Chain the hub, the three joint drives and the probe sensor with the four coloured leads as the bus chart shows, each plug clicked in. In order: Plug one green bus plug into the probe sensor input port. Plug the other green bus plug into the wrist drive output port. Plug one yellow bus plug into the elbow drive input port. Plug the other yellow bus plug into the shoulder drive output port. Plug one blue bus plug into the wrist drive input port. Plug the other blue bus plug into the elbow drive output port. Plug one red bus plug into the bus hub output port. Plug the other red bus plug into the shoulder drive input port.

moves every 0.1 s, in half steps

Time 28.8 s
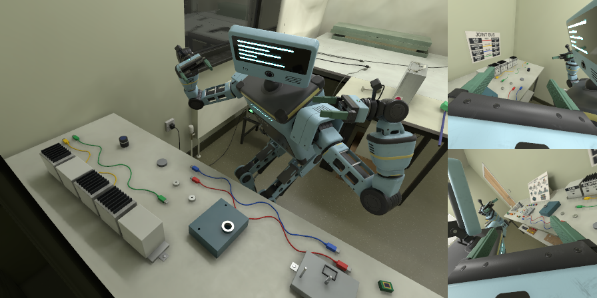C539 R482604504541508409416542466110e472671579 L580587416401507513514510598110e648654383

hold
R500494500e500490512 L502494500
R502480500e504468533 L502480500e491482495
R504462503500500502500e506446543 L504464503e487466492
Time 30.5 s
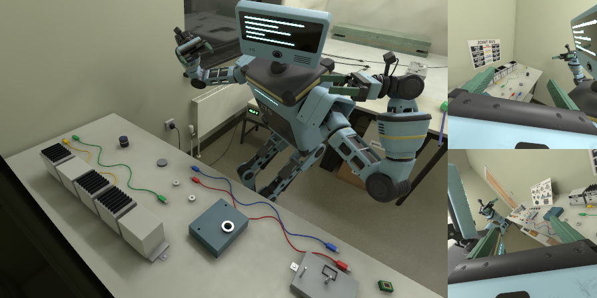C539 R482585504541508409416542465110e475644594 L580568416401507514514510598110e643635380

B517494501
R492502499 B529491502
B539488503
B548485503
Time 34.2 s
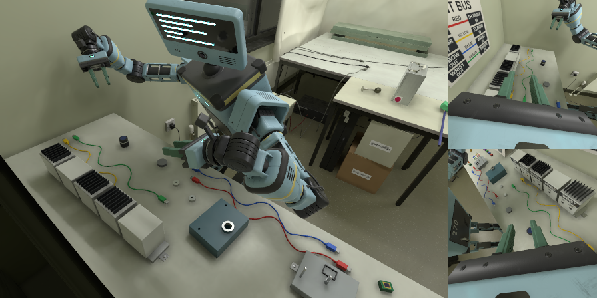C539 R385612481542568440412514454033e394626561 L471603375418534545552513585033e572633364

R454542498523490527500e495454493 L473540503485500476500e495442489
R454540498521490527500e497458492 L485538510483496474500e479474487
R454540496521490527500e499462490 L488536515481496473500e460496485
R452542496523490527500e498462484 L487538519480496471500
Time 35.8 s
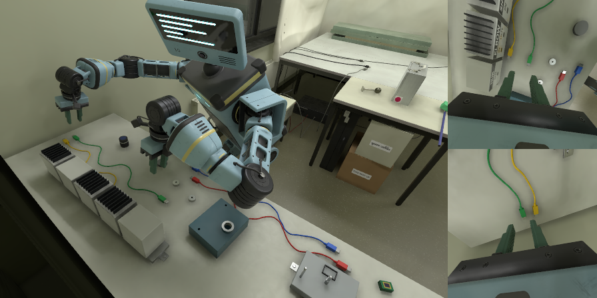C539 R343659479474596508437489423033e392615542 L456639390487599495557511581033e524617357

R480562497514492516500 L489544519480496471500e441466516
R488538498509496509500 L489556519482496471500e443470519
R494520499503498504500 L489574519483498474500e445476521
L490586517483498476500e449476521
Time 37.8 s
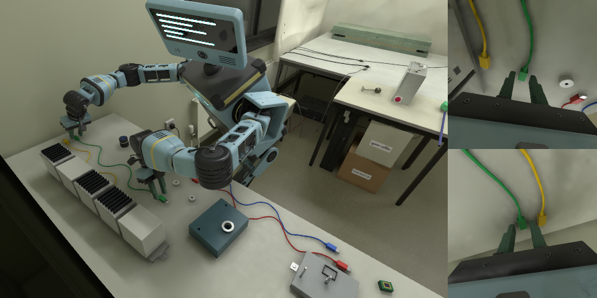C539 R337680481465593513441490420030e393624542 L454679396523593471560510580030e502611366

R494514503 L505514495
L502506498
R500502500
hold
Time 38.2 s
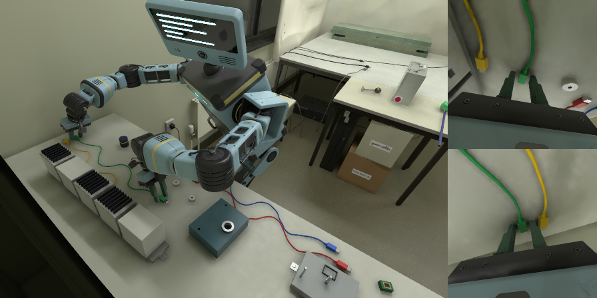C539 R336682482465593513441490420030e393625541 L454681395523593471560510580030e502612365

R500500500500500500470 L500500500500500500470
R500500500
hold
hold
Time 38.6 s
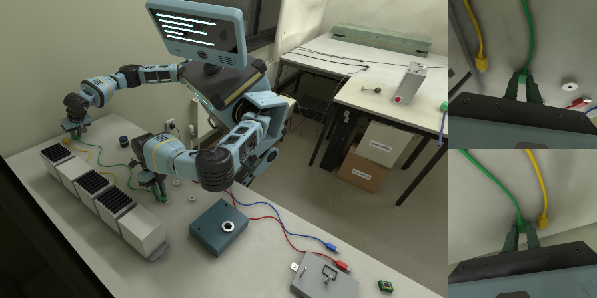C539 R336682482465593513442490420016e393625541 L454681395523593471560510580016e502612365

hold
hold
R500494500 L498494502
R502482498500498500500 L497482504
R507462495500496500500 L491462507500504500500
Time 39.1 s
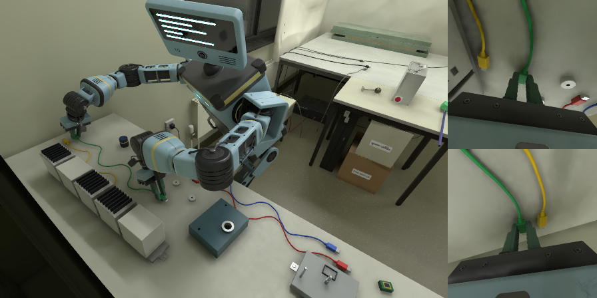C539 R337680481465593513442490419016e393624542 L454678395523593471560510579016e502611366

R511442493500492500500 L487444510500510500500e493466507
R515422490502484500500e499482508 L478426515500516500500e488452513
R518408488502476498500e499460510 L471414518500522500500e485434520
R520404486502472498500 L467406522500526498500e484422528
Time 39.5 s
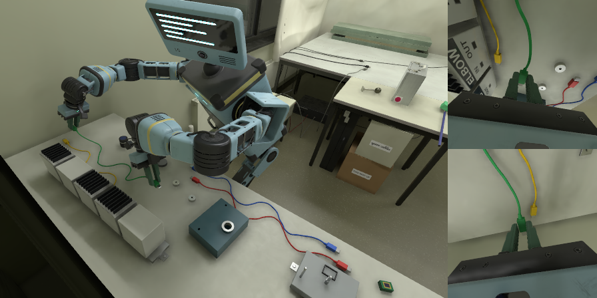C539 R340662479464593509454490412013e392618544 L449661399518593468571510570016e500601368

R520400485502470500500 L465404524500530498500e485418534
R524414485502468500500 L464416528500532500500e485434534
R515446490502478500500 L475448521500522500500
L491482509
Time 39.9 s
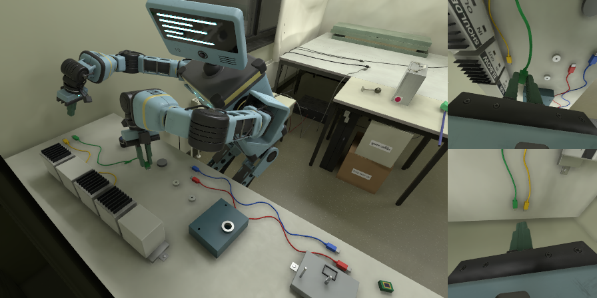C539 R344647476462593503472492404000e392609545 L443646404513593465582510556016e497587375

R500500498
hold
hold
R498512502500504500500
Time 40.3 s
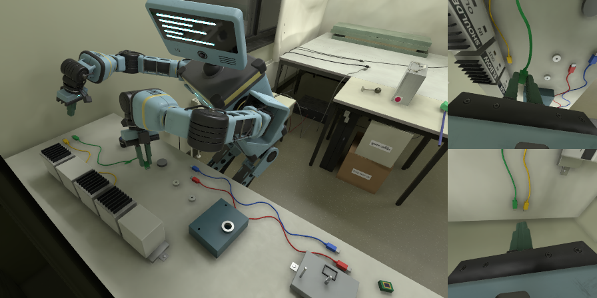C539 R344647476463593503471492405000e392609545 L443646404513593465582510556016e496587375

R495528505500510500533 L500500500
R493554509498518500500
R490572513498524500500
R490580515498528500500
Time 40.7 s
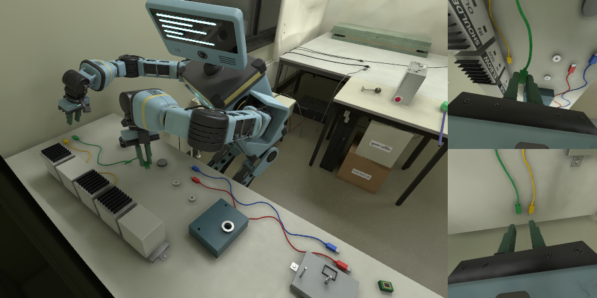C539 R343657478463593507460491409028e392614545 L443646404513593465582510556016e496587375

R490574513498526500500
R493554509498518500500
R495532505498512500500
R498514502
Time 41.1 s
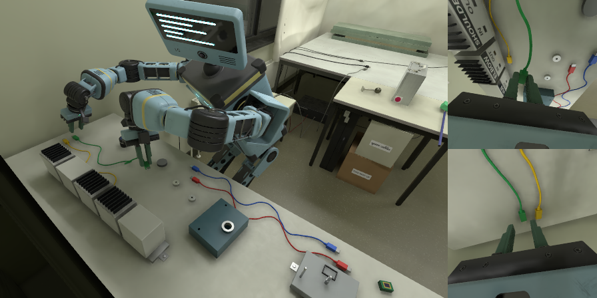C539 R341670480465593511446490417033e392619544 L442646404513593465582510556016e496587375

hold
hold
R496512501500500500497
R490526503
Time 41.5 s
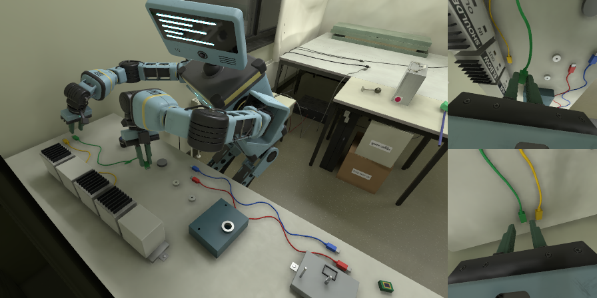C539 R340672480465593511446490417030e392620544 L443646404513593465582510556016e496587375

R485540504
R483544504
R485540504
R487530504
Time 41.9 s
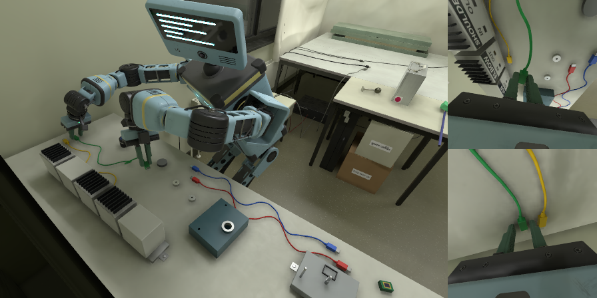C539 R337681481465593512446490417030e392624543 L442646404513593465582510556016e496587375

R492516503
hold
R500502500
R500502500500500500470
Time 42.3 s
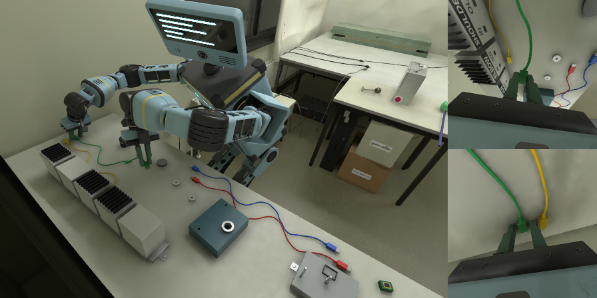C539 R336682482465593511446490417030e393625543 L443646404513593465582510556016e496587375

hold
hold
hold
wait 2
R502492500
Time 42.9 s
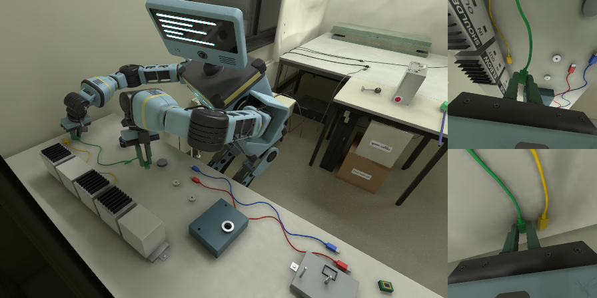C539 R336682482465593511446490417016e393625543 L442646404513593465582510556016e496587375

R504482499
R506462497500496500500 L500498500500504500500
R511442493500490500500 L500498500500508500500
R515422490502484500500 L498496500500512500500
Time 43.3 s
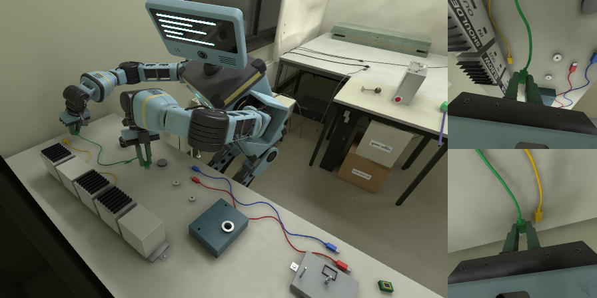C539 R338672481464593510450490414016e392622544 L442646404512593464585509553016e497587375

R518410486502480500500 L498496500500518500500
R518400484502474500500 L498494500500522500500
R520400485502470500500 L496492503500522500500
R524414485502470500500 L491488511500524500500
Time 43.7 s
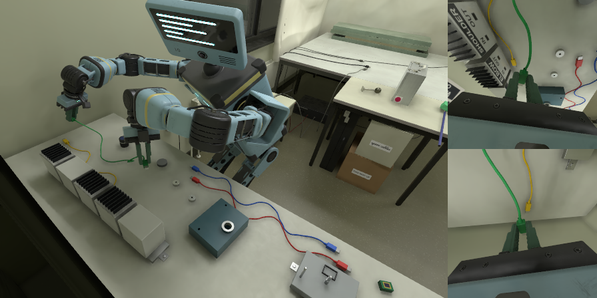C539 R342651477463593503469491405016e392612546 L441645404506593463592509538016e498587375

R526430485502468500500 L484484518500526500500
R530446490502466500500 L474478529500528500500
R531460492502464500500 L467474538500530500500
R531470492502462500500 L464472544500530500500
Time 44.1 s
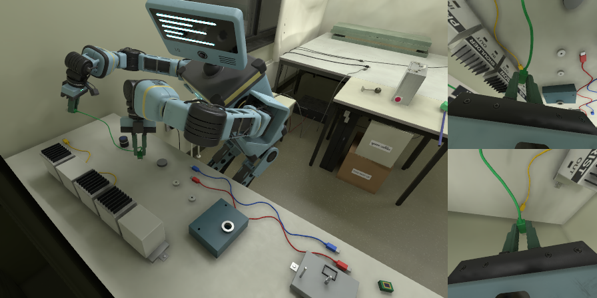C539 R349640475462593495495492400016e393607549 L436640411498593463598509517016e494585378

R533472492502462500500 L462470545500530500500
R536474491502462498500 L462470545500530500500e475480533
R533474492502462498500 L462470545500530500500
R535474493502462500500 L462472545502532500500
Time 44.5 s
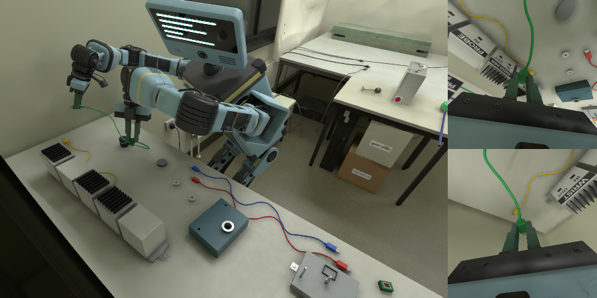C539 R356634473466593485524494403016e393605552 L427633421490593464599508494016e488581385

R535474493502464500500 L462472545502532500500
R535472493500464500500 L462470543500530500500
R535474493502462500500 L462470543500530500500
R532480490502462500500 L462476543500530500500
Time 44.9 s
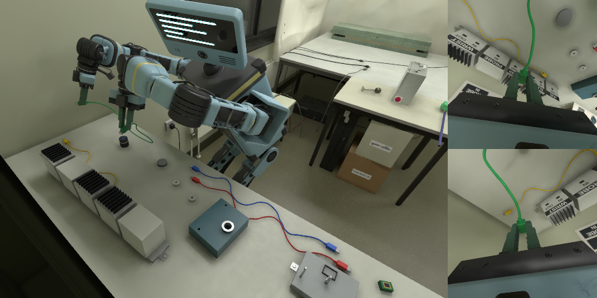C539 R364628471471593477551495414016e394604555 L419627431482593468595508471016e483580392

R530486486502466500500 L461486537500528502500
R521508477502470500500 L459508523500524502500
R511534465502474500500 L457532506500520500500
R500562454500478498500e495520477 L451560490500518500500
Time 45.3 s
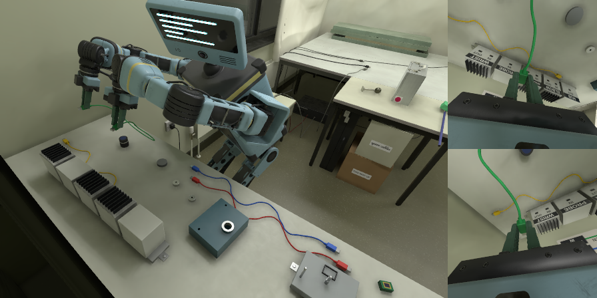C539 R368632465477593472569496427016e393605553 L409631435477593471589508455016e478582396

R491580444500482500500e494528469 L447580475500514500500e490526497
R489588442500484500500 L447590471500512500500e482546496
R487588442500486500500 L449588471500512500500e476564495
R487588444500486500500 L451590471500512500500
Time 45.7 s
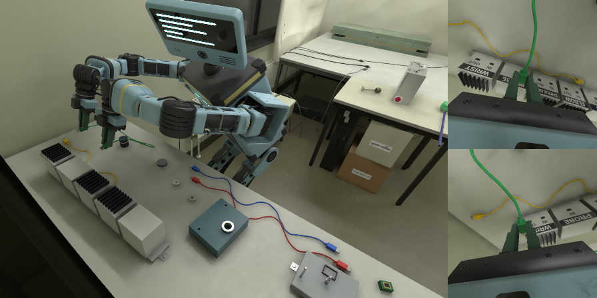C539 R366651453481594470577495436016e392612545 L398650429475593474584507446016e474593396

R487584446500488502500 L454584470500510502500
R488574456500492502500 L463574473500508502500
R488562466500494502500 L473562478500506502500
R491546479 L482546484
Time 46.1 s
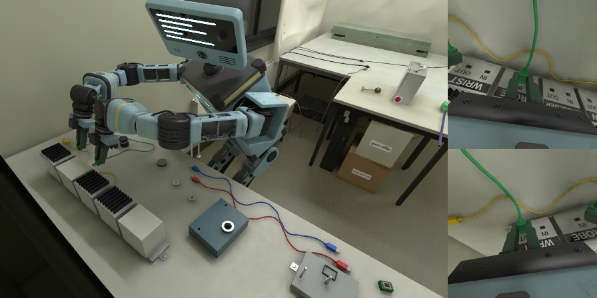C539 R364666444482593469581496441016e393620536 L391664424473593475581508442016e471603396

R494530487 L491532491
R497516494500500500500 L497518496500500500500
L498508498
R500502500
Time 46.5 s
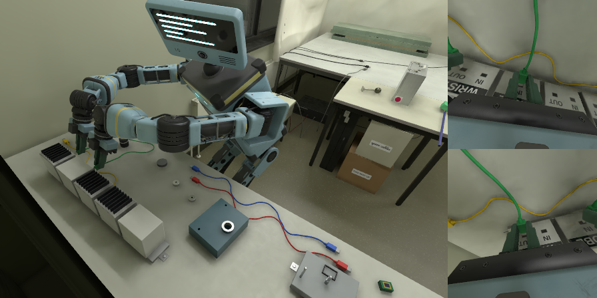C539 R363670443482593469581496441016e393622534 L389669423473593476581508442016e470606396

hold
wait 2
R494506497 L501504496500502498500
R491510495 L501508492
R489510492 L499508492500502500500
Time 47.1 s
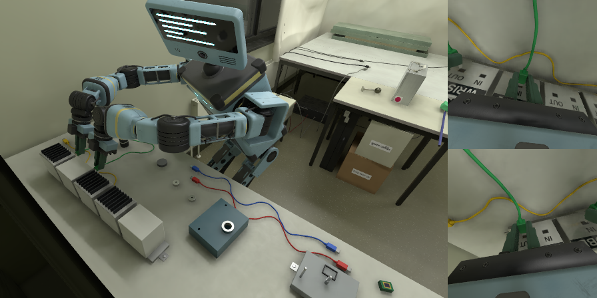C539 R362671442482593469581496442016e394623533 L390670422473593476580507441016e470607396

R489506491 L499506494498502500500
R491502491 L495502493
R491500489 L493500491
R492500487498498502500 L490500487
